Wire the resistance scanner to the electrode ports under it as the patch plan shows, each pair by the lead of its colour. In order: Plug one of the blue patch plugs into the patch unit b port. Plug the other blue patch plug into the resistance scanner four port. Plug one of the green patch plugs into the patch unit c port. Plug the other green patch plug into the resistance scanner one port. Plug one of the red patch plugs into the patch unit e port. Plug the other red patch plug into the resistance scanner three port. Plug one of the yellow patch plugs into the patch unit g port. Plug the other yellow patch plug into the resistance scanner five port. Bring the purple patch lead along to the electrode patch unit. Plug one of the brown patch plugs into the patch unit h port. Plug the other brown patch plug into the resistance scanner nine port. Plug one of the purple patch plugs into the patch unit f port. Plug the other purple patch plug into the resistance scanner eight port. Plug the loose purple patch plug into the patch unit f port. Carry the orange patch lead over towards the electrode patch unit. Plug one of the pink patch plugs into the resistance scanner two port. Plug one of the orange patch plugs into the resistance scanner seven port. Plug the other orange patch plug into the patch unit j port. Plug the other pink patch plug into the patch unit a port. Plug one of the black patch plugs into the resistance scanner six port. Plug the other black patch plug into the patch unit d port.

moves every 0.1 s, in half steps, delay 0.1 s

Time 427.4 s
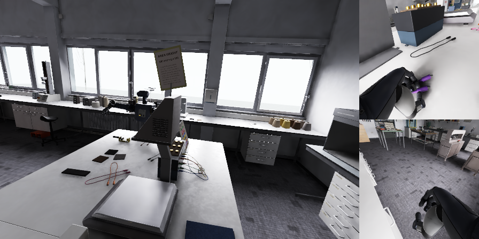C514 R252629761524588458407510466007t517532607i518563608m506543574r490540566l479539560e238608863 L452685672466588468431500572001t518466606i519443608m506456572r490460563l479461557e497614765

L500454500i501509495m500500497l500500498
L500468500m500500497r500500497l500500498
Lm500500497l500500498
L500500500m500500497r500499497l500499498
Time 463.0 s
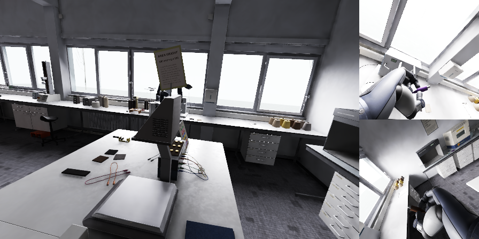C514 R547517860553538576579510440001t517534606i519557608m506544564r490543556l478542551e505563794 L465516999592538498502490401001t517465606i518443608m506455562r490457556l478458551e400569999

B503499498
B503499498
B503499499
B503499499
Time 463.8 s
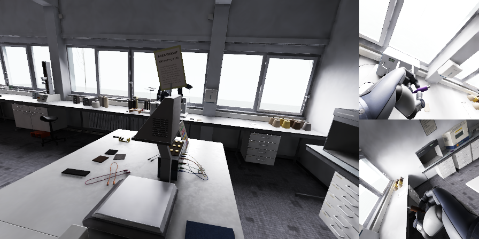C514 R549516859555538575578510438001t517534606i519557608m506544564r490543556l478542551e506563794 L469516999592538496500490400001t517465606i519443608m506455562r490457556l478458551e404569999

B504499497
B504499497
B505499497
Rt501503499 B505499496
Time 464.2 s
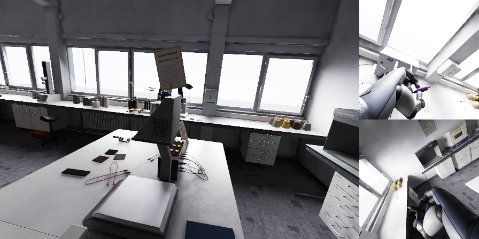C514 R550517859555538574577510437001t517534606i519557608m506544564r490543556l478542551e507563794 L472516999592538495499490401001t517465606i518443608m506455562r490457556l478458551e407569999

B505499497
B505499497
B505499496
B505499496
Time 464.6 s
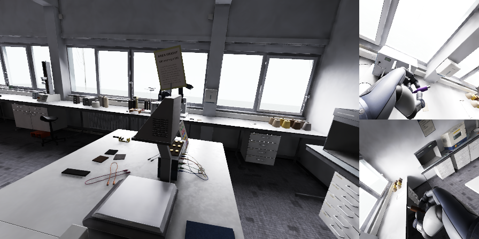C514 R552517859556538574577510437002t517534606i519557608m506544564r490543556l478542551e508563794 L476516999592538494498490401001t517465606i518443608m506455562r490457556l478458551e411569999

B505499496
B505499496
B505499496
B505499496
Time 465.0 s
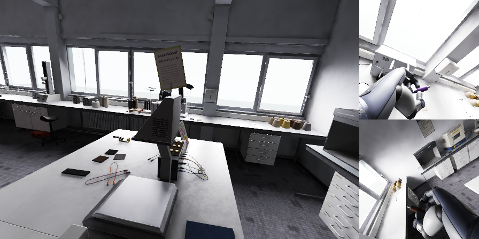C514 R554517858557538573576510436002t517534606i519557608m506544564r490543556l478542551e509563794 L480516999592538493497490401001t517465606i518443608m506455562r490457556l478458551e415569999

B505499496
B504499496
B504499496
B505499496
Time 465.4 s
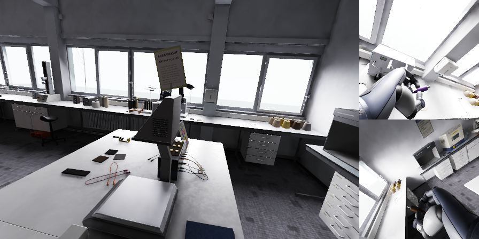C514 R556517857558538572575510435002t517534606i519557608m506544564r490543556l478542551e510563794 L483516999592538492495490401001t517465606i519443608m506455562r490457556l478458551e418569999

B505499496
B504499497
B504499497
B504499496
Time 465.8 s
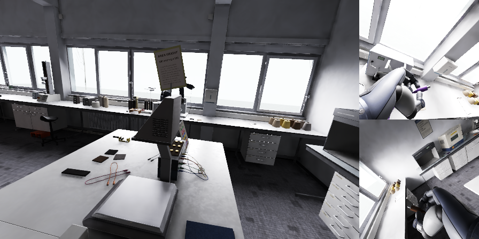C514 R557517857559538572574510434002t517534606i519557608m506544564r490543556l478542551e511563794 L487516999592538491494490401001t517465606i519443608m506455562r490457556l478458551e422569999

Lt500492495 B503499497
B503499497
B503499497
B503499497
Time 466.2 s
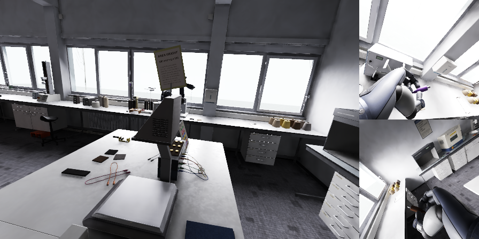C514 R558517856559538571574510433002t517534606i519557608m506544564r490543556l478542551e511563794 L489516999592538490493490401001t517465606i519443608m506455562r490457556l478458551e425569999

B502499498
B502499498
B502499498
B501499498
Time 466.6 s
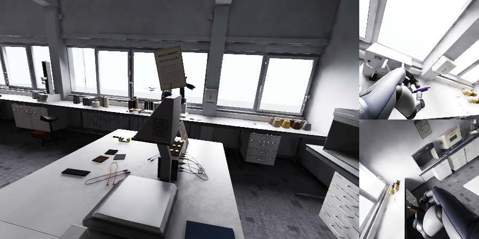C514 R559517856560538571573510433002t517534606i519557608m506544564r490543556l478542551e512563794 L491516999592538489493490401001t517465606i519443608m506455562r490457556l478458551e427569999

B501499498
hold
hold
L500500500
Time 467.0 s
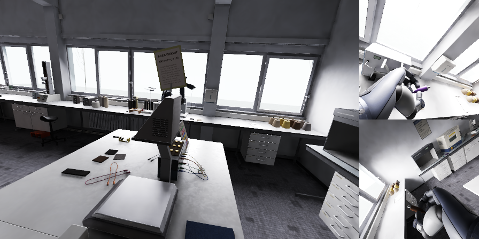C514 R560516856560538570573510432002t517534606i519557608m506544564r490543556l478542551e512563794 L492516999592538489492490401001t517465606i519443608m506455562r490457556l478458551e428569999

B502499498
B506499494
B511499492
B516499491
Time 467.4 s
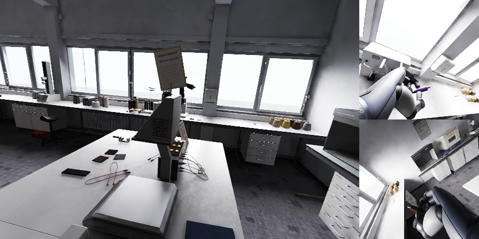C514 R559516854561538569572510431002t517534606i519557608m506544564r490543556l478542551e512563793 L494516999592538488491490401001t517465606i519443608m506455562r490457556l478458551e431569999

B521499490
B526500488
B530500487
B535500484
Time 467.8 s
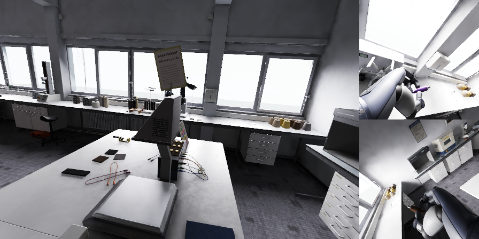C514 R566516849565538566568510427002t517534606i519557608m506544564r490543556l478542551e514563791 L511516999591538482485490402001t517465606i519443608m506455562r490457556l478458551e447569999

B539500480
B543500476
L506500499 B547500471
B551500467
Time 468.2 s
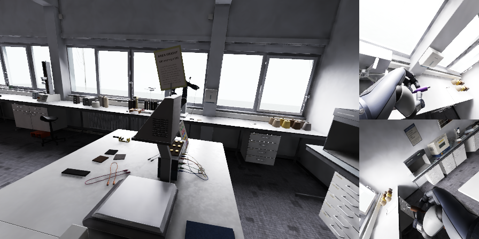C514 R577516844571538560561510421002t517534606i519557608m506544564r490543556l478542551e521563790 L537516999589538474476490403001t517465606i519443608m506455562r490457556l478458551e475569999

B555500462
B558499458
R502502496 L504500497 B560499454
B563499452
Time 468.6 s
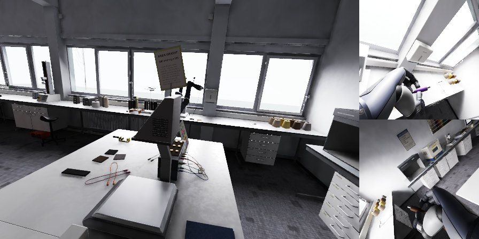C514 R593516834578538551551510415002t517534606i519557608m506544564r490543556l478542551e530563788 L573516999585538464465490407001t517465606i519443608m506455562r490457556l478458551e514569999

R500500496 B566498449
B568498445
B570498443
B571497442
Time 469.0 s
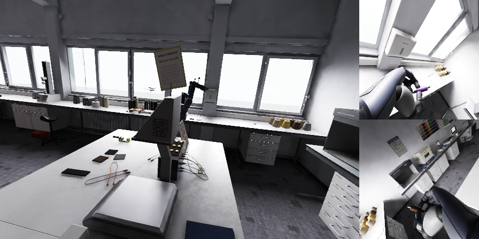C514 R610516818584538538537510408002t517534606i519557608m506544564r490543556l478542551e541563782 L617516991579538451451490413001t517465606i519443608m506455562r490457556l478458551e562569999

B573497440
B574497441
B574496440
B574496439
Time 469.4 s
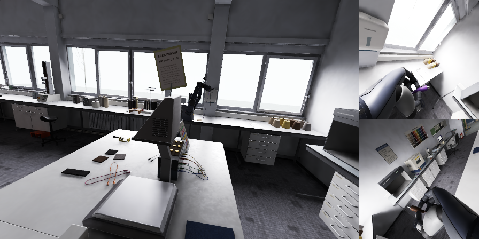C514 R623516801589538525523510403002t517534606i519557608m506544564r490543556l478542551e551563775 L656516971570538440438490422001t517465606i519443608m506455562r490457556l478458551e613569999

R497500497 B574496442
B574496443
B573496442
B572496444
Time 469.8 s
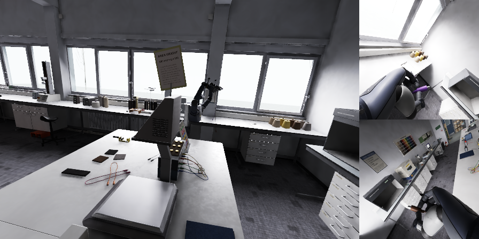C514 R635516778592538508505510401002t517534606i519557608m506544564r490543556l478542551e558563765 L698516939558538428425490434001t517465606i519443608m506455562r490457556l478458551e663569986

B570496445
B568496446
Lt502492497 B567497448
B565497451
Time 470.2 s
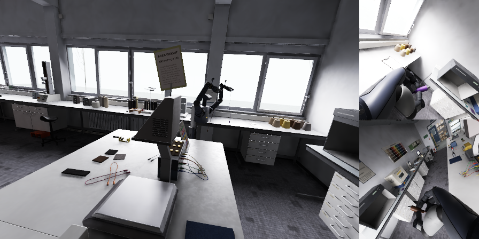C514 R642517751592538490485510402002t517534606i519557608m506544564r490543556l478542551e564563755 L736516897543538418414490450001t517465606i519443608m506455562r490457556l478458551e706569954

B561497452
B558497454
B555497457
L494498503 B552497460
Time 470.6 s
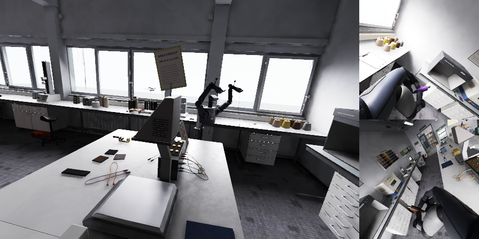C514 R645517730590538477471510405002t517534606i519557608m506544564r490543556l478542551e568563746 L759516860530538413407490464001t517465606i519444608m506455562r490457556l478458551e738569921

B548498464
B544498468
B540498469
B536498472
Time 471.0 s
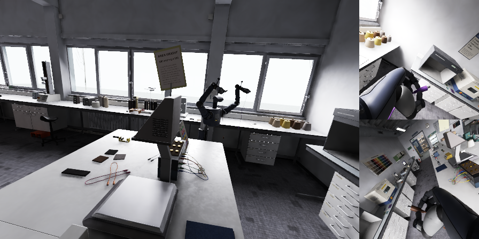C514 R645517712586538466460510409002t517534606i519557608m506544564r490543556l478542551e570563738 L773516828520538410404490475001t517465606i519444608m506455562r490457556l478458551e759569892

B532499477
B527499482
B522499485
R501498506 L500498507 B517499488
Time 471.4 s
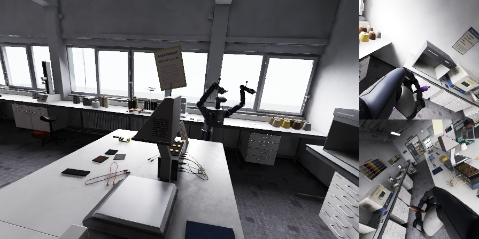C514 R643517701583538460453510412002t517534606i519557608m506544564r490543556l478542551e571563732 L780516806513538408402490482001t517465606i519444608m506455562r490457556l478458551e772569871

Rt502503498 B512499492
B507499495
L497500505 B503499497
B503499497
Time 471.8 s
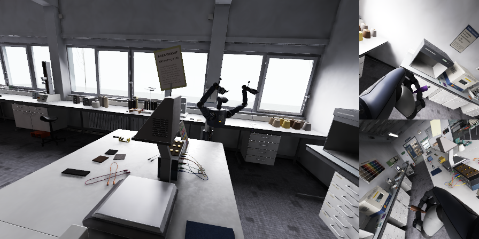C514 R643517697582538457451510414002t519534606i519557608m506544564r490543556l478542551e572563730 L783516799510538408402490485001t517465606i519444608m506455562r490457556l478458551e776569864

B506499496
B511499496
B516499497
B521499498
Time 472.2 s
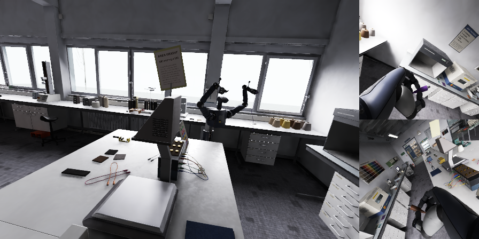C514 R642516696582538456450510414002t519534606i519557608m506544564r490543556l478542551e572563728 L784516796509538408401490486001t517465606i519444608m506455562r490457556l478458551e778569860

B525500499
B529500500
B533500499
B538500498
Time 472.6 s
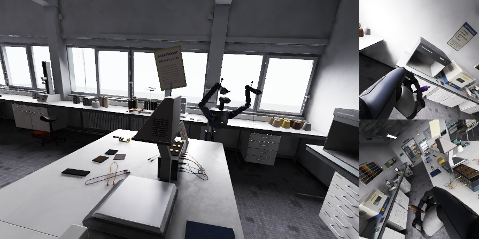C514 R645516688581538455448510415002t519534606i519557608m506544564r490543556l478542551e576563721 L788516785507538408401490488001t517465606i519444608m506455562r490457556l478458551e785569848

B542500497
B545500495
B549500494
B553500493
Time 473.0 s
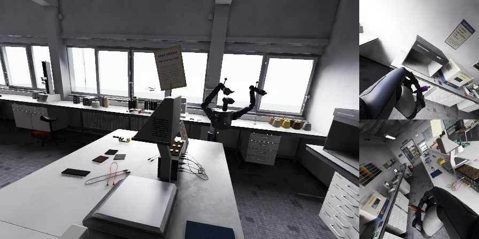C514 R652516672579538452445510417002t519534606i519557608m506544564r490543556l478542551e583563708 L798516765505538408401490491001t517465606i519444608m506455562r490457556l478458551e795569830

B556501492
Rt499503499 B558501490
B561500487
B564500485
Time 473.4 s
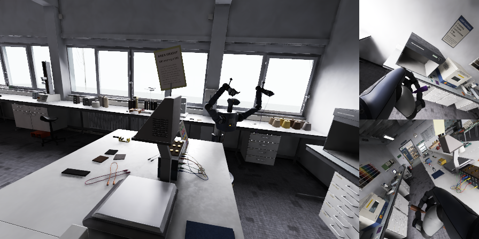C514 R661516652578538450443510418002t519534606i519557608m506544564r490543556l478542551e593563690 L809516740502538407401490494001t517465606i519444608m506455562r490457556l478458551e808569805

B566500486
B568500485
B570500484
B572500483
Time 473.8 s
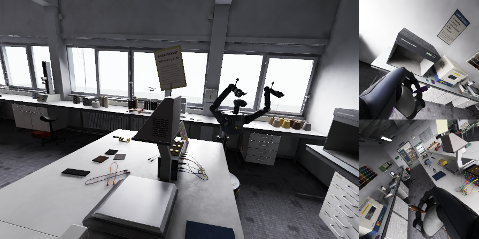C514 R667516630576538447440510421002t518534606i519557608m506544564r490543556l478542551e602563668 L819516713498538408401490498001t517465606i519444608m506455562r490457556l478458551e822569774

B573499482
B573499481
B574499483
B575499483
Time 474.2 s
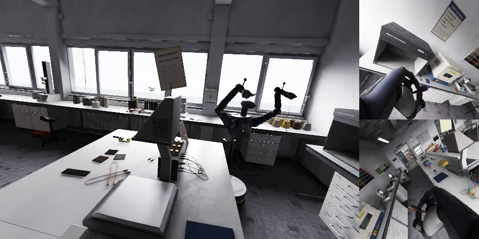C514 R676516600573538443436510424002t518534606i519557608m506544564r490543556l478542551e612563645 L832516674493538408401490503001t517465606i519444608m506455562r490457556l478458551e837569739

B575499483
B575499483
B575499483
B574499483
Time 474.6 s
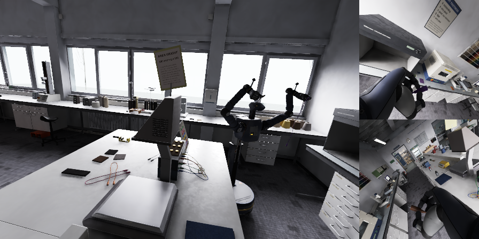C514 R682516571570538439432510427002t518534606i519557608m506544564r490543556l478542551e621563619 L842516637488538408401490508001t517465606i519444608m506455562r490457556l478458551e850569702

B572499484
B571499484
B570499484
B568499485
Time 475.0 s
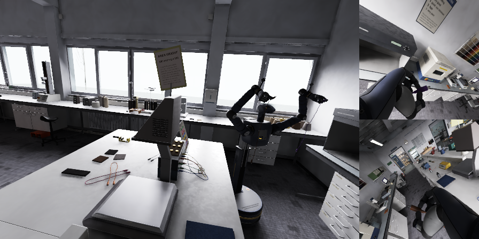C514 R687517543567538436428510431002t518534606i519557608m506544564r490543556l478542551e628563594 L850516601484538409401490513001t517465606i519444608m506455562r490457556l478458551e861569665

B566499485
B564499486
B561499487
B558499488
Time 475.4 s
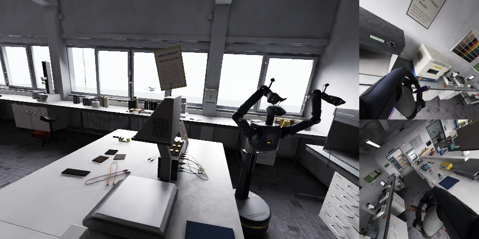C514 R690517517564538433425510434002t518534606i519557608m506544564r490543556l478542551e633563571 L855516568480538410402490518001t517465606i519444608m506455562r490457556l478458551e869569631

B555499488
B552500489
B549500490
B545500489
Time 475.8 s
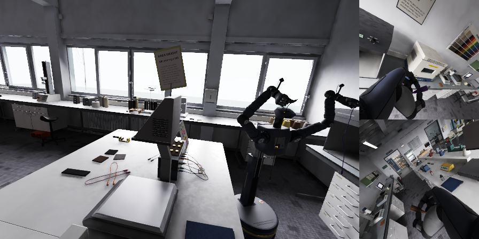C514 R691517495561538431423510437002t518534606i519557608m506544564r490543556l478542551e637563551 L858516540476538411403490521001t517465606i519444608m506455562r490457556l478458551e875569603

B541500489
B537500491
B533500492
B529500493
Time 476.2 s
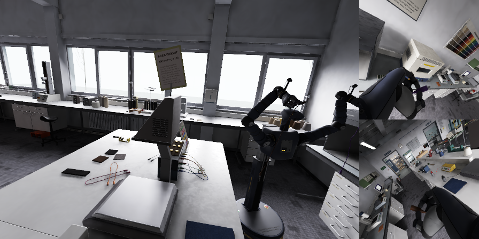C514 R692517479559538429421510439002t518534606i519557608m506544564r490543556l478542551e639563537 L860516519474538411403490524001t517465606i519444608m506455562r490457556l478458551e879569581

B525500494
B520500495
B515500496
B511500497
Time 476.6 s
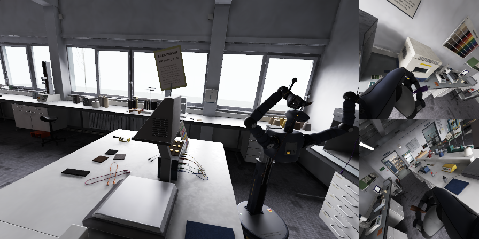C514 R692517469558538428420510441002t518534606i519557608m506544564r490543556l478542551e640563528 L861517506472538412404490526001t517465606i519444608m506455562r490457556l478458551e881569568

B507500498
hold
hold
hold
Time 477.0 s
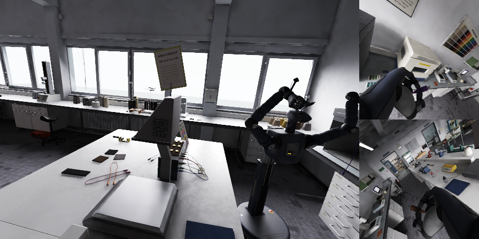C514 R692517466558538428420510441002t518534606i519557608m506544564r490543556l478542551e640563525 L861516502472538412404490527001t517465606i519444608m506455562r490457556l478458551e881569564

hold
hold
hold
B501500497
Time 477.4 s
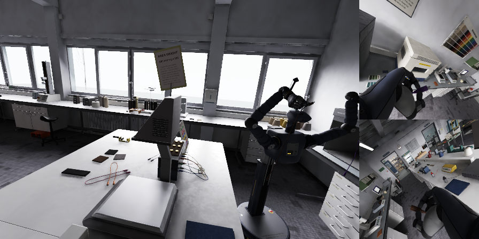C514 R692516467558538427420510441002t518534606i519557608m506544564r490543556l478542551e640563525 L861516503472538412404490526001t517465606i519444608m506455562r490457556l478458551e881569564

B504500491
B507500482
B509500474
R497502495 L497500493 B512500466
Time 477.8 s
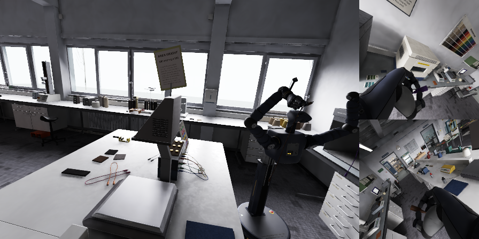C514 R689516468556538426418510443002t518534606i519557608m506544564r490543556l478542551e639563527 L860516499469538413405490529001t517465606i519444608m506455562r490457556l478458551e881569559

L497500496 B515499459
B517499451
R498500500 B520499446
B522499440
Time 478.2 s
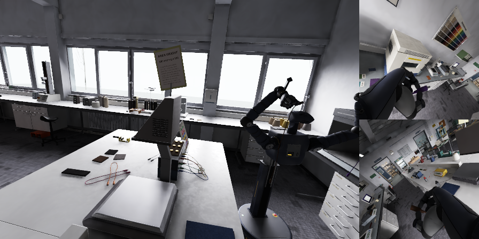C514 R677516470546538420412510454002t518534606i519557608m506544564r490543556l478542551e634563535 L849516480459538417409490540001t517465606i519444608m506455562r490457556l478458551e878569538

L498500498 B524499434
B526498429
R496500500 B527498425
L496500499 B528498423
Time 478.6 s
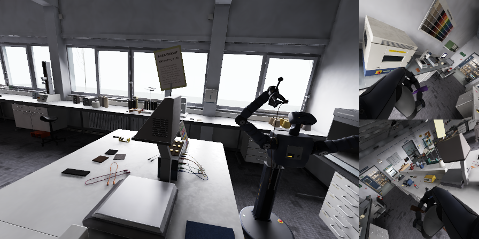C514 R657516476530538412404510472002t518534606i519557608m506544564r490543556l478542551e628563549 L828516452443538427419490557001t517465606i519444608m506455562r490457556l478458551e868569503

B529498421
L498498501 B530498419
B530498418
B530497417
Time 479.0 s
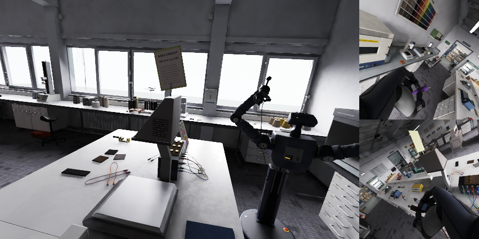C514 R635516490508538408401510496002t518534606i519557608m506544564r490543556l478542551e625563567 L796516425428538442435490575001t517465606i519444608m506455562r490457556l478458551e847569465

B530497418
B529498422
B528498426
B527498426
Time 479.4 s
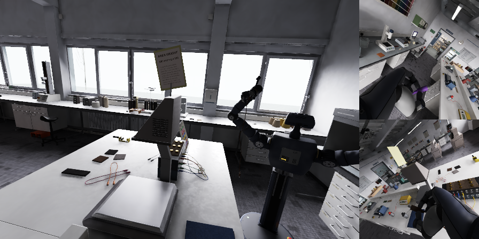C514 R617517509485538409403510520002t518534606i519557608m506544564r490543556l478542551e626563586 L756516406416538462456490589001t517465606i519444608m506455562r490457556l478458551e816569433

B526498430
B524498436
B521498442
R502500501 L503500503 B519499448
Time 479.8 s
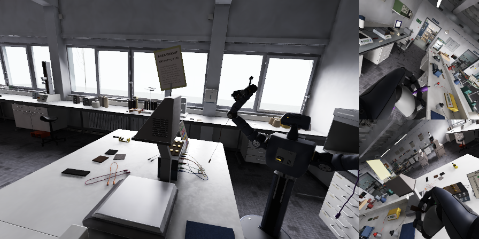C514 R605516528465538414409510541002t518534606i519557608m506544564r490543556l478542551e631563602 L719516398409538481476490596001t517465606i519444608m506455562r490457556l478458551e783569411

B517499454
B514499460
B511499468
L504498500 B509499476
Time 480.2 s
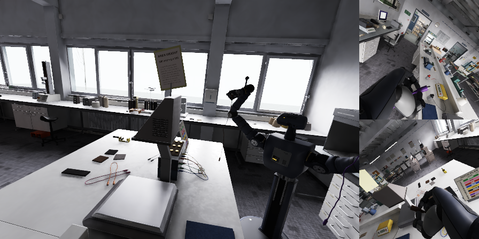C514 R600517542453538420416510553002t518534606i519557608m506544564r490543556l478542551e636563612 L694517397408538494490490599001t517465606i519444608m506455562r490457556l478458551e760569401

R503498499 B506499484
B503499492
hold
B500499498
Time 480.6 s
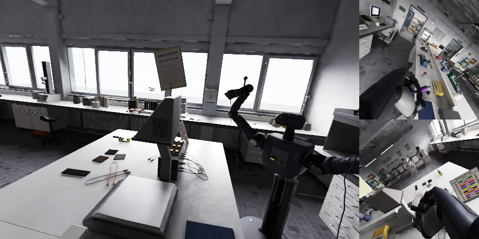C514 R598517547449538422419510558002t518534606i519557608m506544564r490543556l478542551e638563615 L685516398408538499495490599001t517465606i519444608m506455562r490457556l478458551e751569398

B501499496
L500500500 B502499494
R496502500 B503499492
B503499491
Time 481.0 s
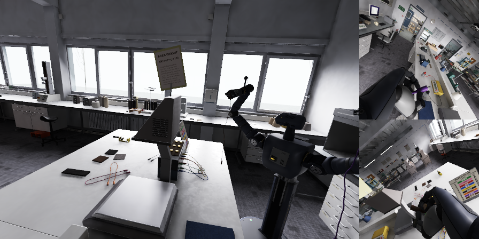C514 R599516548449538423419510559002t518534606i519557608m506544564r490543556l478542551e638563615 L684516398407538500496490599001t517465606i519444608m506455562r490457556l478458551e749569398

B503499490
B504499490
B505499488
B505499487
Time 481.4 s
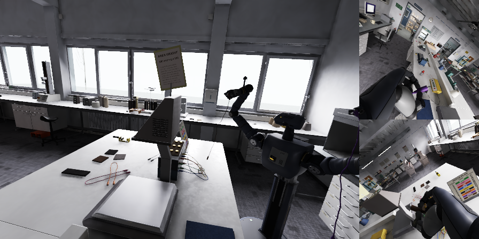C514 R598517551446538425421510561002t518534606i519557608m506544564r490543556l478542551e640563617 L679516399408538503499490599001t517465606i519444608m506455562r490457556l478458551e744569396

B505499486
B506499485
B506499485
B506499485
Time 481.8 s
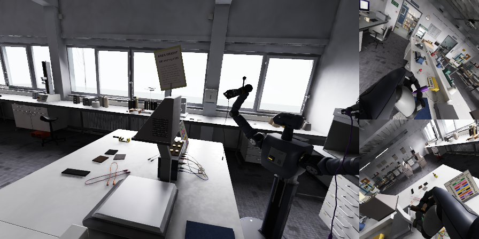C514 R597517556443538427424510564002t518534606i519557608m506544564r490543556l478542551e642563620 L671516400408538507503490599001t517465606i519444608m506455562r490457556l478458551e736569395

B506499484
B506499483
B506499483
B506499483
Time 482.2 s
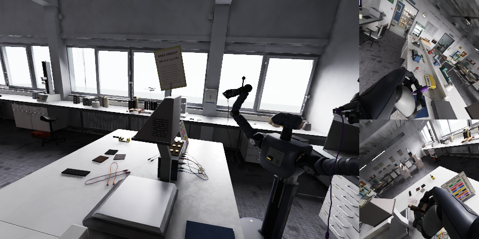C514 R596517561439538430428510568002t518534606i519557608m506544564r490543556l478542551e644563623 L662516401408538512508490599001t517465606i519444608m506455562r490457556l478458551e727569393

B506499483
B506499484
B506499485
B505499485
